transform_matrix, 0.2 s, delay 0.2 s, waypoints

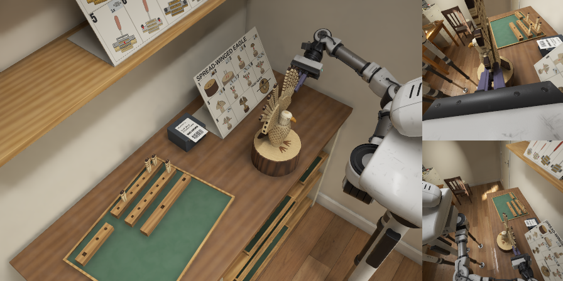R 625 -256 1128, -5 91 -40, 100 5 -2, 6. Base. Camera 176 822 2209, 39 -50 -78, -79 -61 -1
matrix: -0.004 0.999 -0.051 0.625 0.405 0.048 0.913 -0.256 0.914 -0.017 -0.405 1.128; gripper: 0.006
base: 0.000 0.000 0.000

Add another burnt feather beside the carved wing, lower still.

matrix: -0.004 0.999 -0.051 0.625 0.406 0.048 0.913 -0.255 0.914 -0.017 -0.405 1.128; gripper: 0.028
base: 0.000 0.001 -0.001
